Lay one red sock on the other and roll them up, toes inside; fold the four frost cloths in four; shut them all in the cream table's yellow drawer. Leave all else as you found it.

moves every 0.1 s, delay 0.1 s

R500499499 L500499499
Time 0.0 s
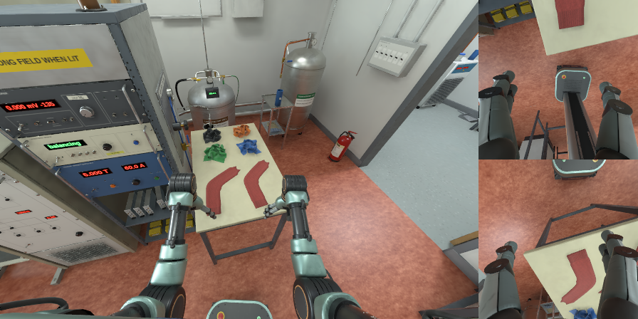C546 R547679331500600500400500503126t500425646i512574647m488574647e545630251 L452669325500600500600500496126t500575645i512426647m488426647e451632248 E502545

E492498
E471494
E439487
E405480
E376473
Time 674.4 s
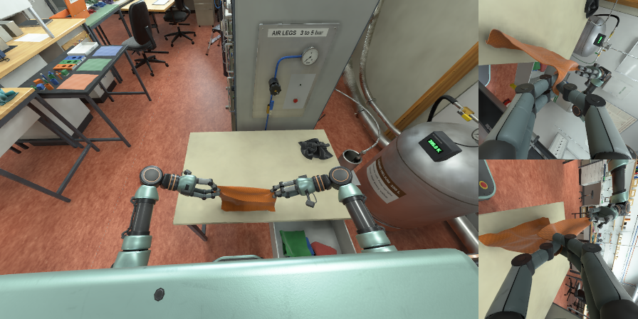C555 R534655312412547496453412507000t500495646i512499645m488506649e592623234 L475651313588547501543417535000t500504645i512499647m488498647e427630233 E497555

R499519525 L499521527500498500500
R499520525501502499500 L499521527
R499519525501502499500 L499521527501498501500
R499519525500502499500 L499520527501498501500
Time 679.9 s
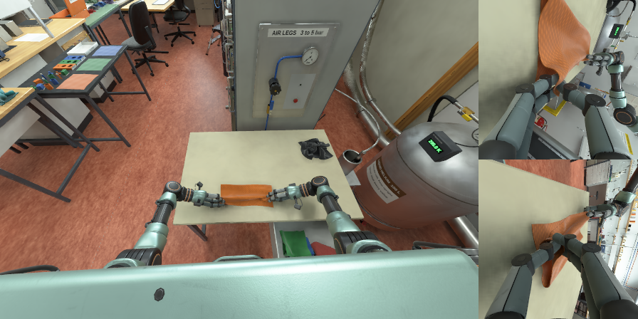C555 R537694321412547494453412504000t500495646i512499645m488506649e577625256 L477693316588547499547413514000t500504645i512499647m488497647e432628246 E497555

hold
Rt500524485m500476487 Lm500520489
Rt500516490i500492495m500484491 Lt500485491i500510493m500512493
Rt500500497i500506500m500499496 Lt500501498i500496498m500498498
Rt500489500i500516501m500510498 Lt500512500i500486500m500488500
Rt500486501m500511499 Lt500514501i500484501m500486500
Rt500485501i500518502m500511499 Lt500513501i500485501m500488500
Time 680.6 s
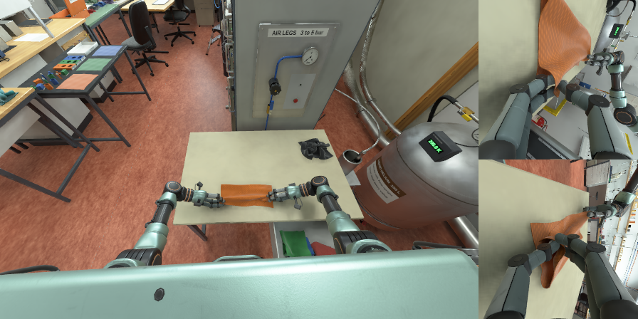C555 R537694321412547494453412504001t500490645i512507645m488510646e577625257 L477693316588547499547413514002t500510644i512491646m488491646e432628246 E497555

Rt500494500i500508501m500505500 Lt500505500i500494500m500494500
Rt500499500i500503500 Lt500501500i500499500m500499500
Rt500501500i500499500
Rt500501500
Rt500501500
hold
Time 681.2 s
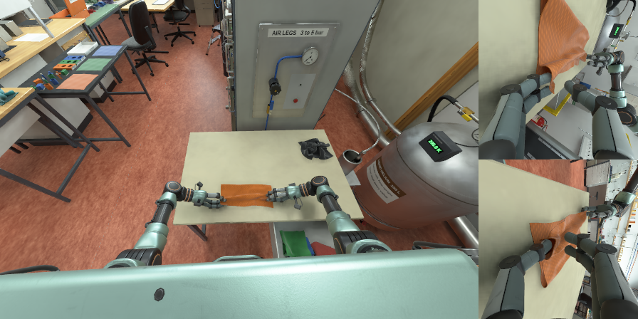C555 R537694321412547494453412504017t500482645i512517646m488517646e577625257 L477693316588547499547413513018t500518645i512483647m488483646e432628246 E497555

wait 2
R500499499 L499499499
R504498499 L496499499
R508498499 L492498499
R511497499 L488498499
R513497500 L486497499
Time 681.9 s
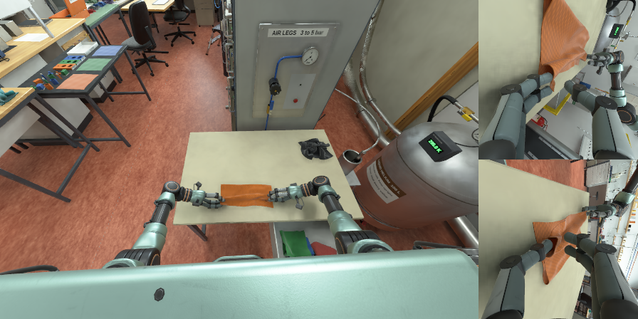C555 R539693321412547494453412504017t500482645i512517646m488517646e578625257 L475692316588547499547413513018t500518645i512483647m488483646e431628246 E497555

R515496500 L484496498
R516494500 L483494498
R518491499 L481492498
R518489499 L482489499
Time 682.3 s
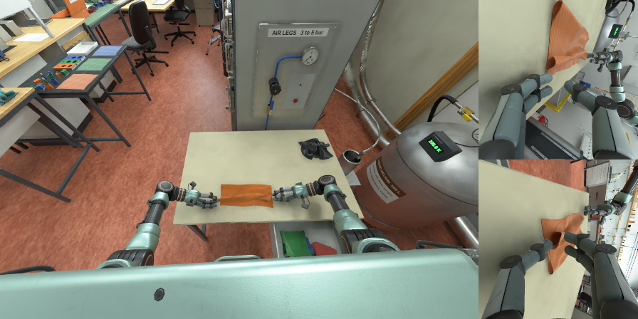C555 R545692321412547494453412504017t500482645i512517646m488517646e581623257 L468691316588547499547413513018t500518645i512483647m488484646e427628245 E497555

R517487499 L483487498
R514487500 L486486498
R509491499 L491491499
L496496499
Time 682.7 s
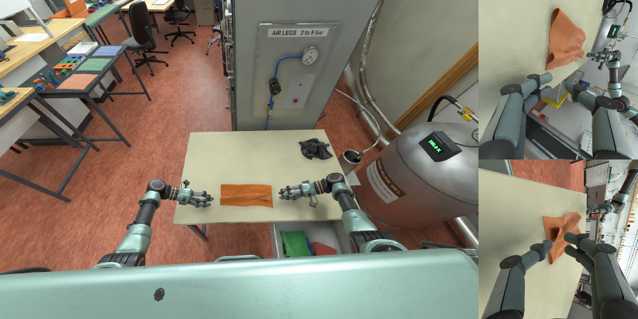C555 R552687321412547494453412504017t500482645i512517646m488517646e586622256 L461686316588548499547413513018t500518645i512483647m488484646e422628244 E497555

R500498499
L500499499
Rt500495500i500505500m500504500 L500498500501501500500t500505500i500495500m500495500
R499499499500501498500t500487500i500513500m500513500 L499496500504503502500t500513500i500487500m500486500
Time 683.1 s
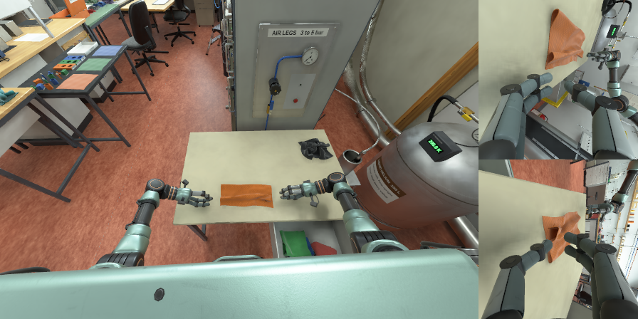C555 R552687321412547494453412504017t500482645i512517646m488517646e587622256 L461686316588547499547413513018t500518645i512483647m488483646e422627243 E497555

R498498499500502495500t500479500i500521500m500520500 L498493500507505504500t500518500i500482500m500482500
R497497498499502492500t500482500i500518500m500518500 L497490499510508506500
R496497498499503491500t500489500 L496487499512510508500m500492500
R495497499499503490500 L495486499513511509500
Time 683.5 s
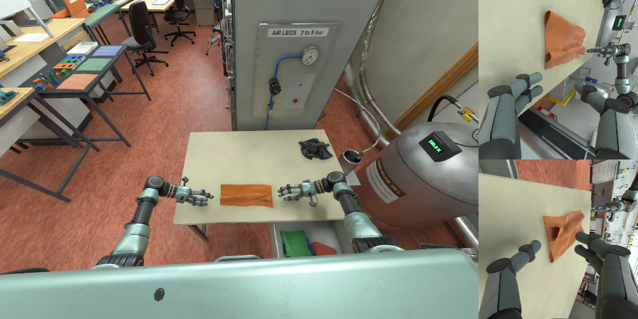C555 R551686321416554496446416506056t500462646i512536647m488536647e587623252 L460683316585553497553415500052t500535645i512466647m488467646e421628242 E497555

R496497499499503490500 L496486499513512509500
R496497499499503490500 L496486500512512509500
R496497499499503490500 L496486500512511508500
R496497499499503490500 L496486500513511508500
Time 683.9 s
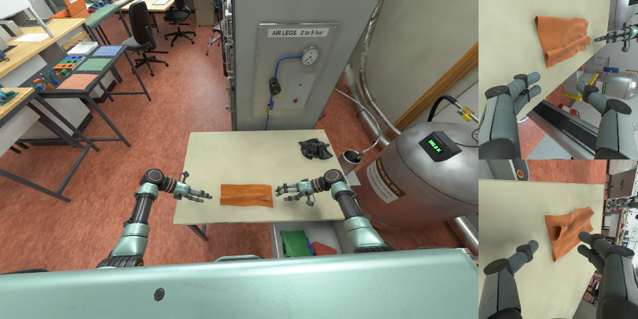C555 R550686321424565498435425510061t500460646i512539646m488539646e587624247 L458678316576565494562425476055t500537645i512465647m488465646e422628241 E497555

R496496499499503490500 L496486499513512509500
R495497498499503490500 L497486499513512509500
R495497498499502490500 L497486499513512509500
R496498498499502490500 L497486499513511508500
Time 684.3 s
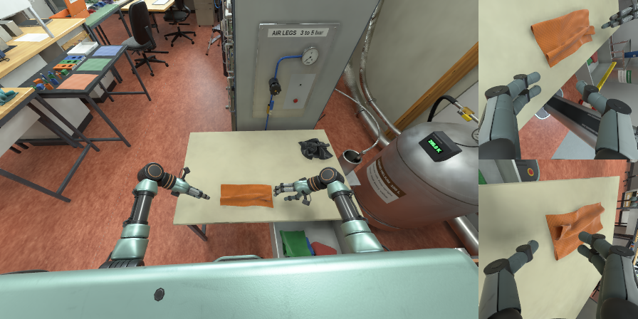C555 R549685321434575500425435514062t500460646i512539646m488539646e586625243 L457673316567574496564440453055t500537645i512465647m488465646e423628239 E497555

R496497499499503490500 L496486499513511508500
R495497499499503490500 L496486499513511509500
R495497499499503490500 L496486499513512509500
R496497499499503490500 L496486499513512509500
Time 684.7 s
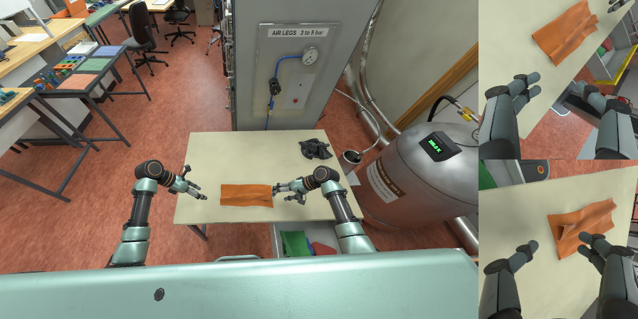C555 R547685321446584501417446517062t500460646i512539646m488539646e582627241 L455667316556583501561458433055t500537645i512465647m488465646e425629237 E497555

R496497499499503490500 L496487499513511509500
R495497499499502490500 L497486499513511509500
R496498498499502490500 L497487498512511508500
R496498499499503490500 L496487498512512509500
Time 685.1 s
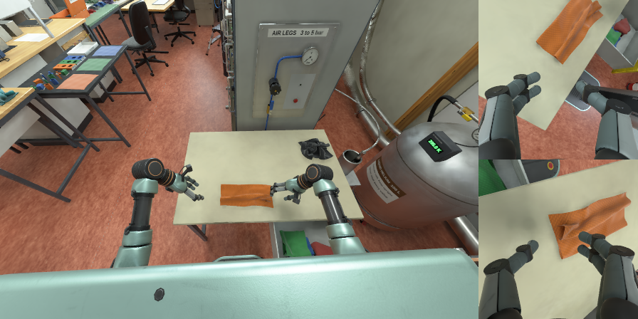C555 R546684321458591502411459521062t500460646i512539646m488539646e576629240 L453662316546588508553480418055t500537645i512465647m488465646e427630235 E497555

R495497499499503490500 L496487498513512509500
R495497499499503490500 L496486499513512509500
R496497499499503490500 L496487499513511509500
R496498499499503490500 L496487499513511509500
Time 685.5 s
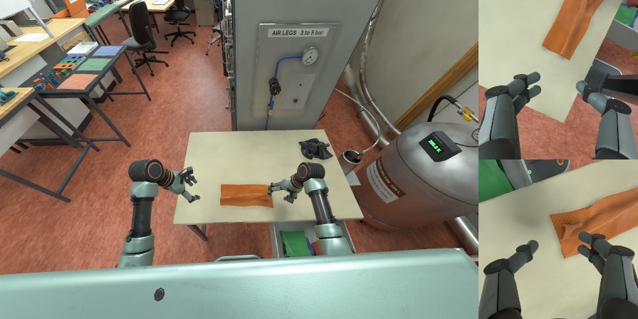C555 R545683321471596502408472526062t500460646i512539646m488539646e567630240 L451657316537591517540501408055t500537645i512465647m488465646e431630231 E497555

R495497499499503489500 L496487498513511509500
R495498499499502489500 L496487498513511508500
R496498499499502490500 L497487498513511508500
R496498499499503490500 L497487498513512509500
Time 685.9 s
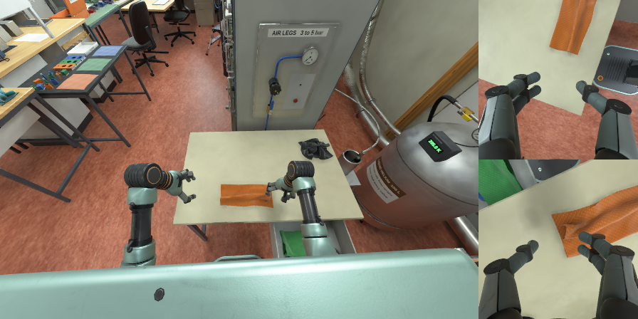C555 R543683321486599501405486530062t500460646i512539646m488539646e557631240 L450652316529591529523523405055t500537645i512465647m488465646e434631227 E497555

R496497499499503490500 L497487499512511509500
R496498499499502492500 L497490499510509507500
R497499499500501494500 L498493499507506505500
R499499499500501497500
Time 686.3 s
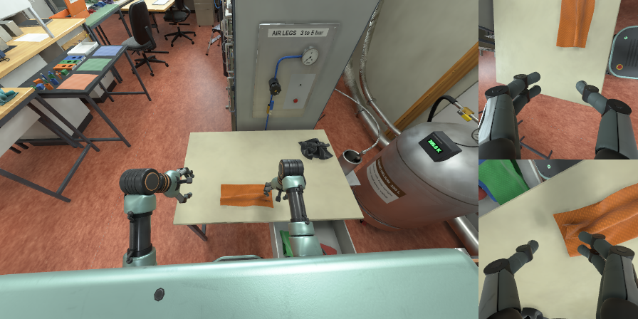C555 R542682320498600500406498533062t500460646i512539646m488539646e547630241 L448648316524589540507539408055t500537645i512465647m488465646e436631222 E497555

R500499499 L500498499501501501500
hold
hold
hold
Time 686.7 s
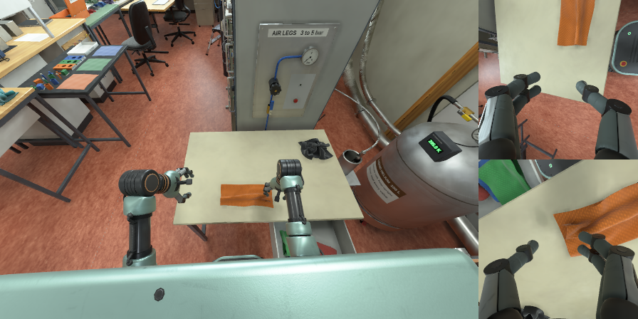C555 R542682320500600500406500534062t500460646i512539646m488539646e545630241 L448647316524588541504541409055t500537645i512465647m488465646e437631221 E497555

B500500501
B500500510
B500500525
B500500543
B500500557
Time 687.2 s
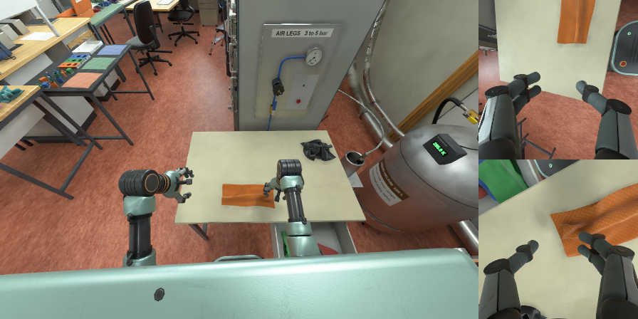C555 R542682320500600500406500534062t500460646i512539646m488539646e545630241 L448647316523588541504541409055t500537645i512465647m488465646e437631221 E497555

B500500567
B500500569
B500500562
B500500552
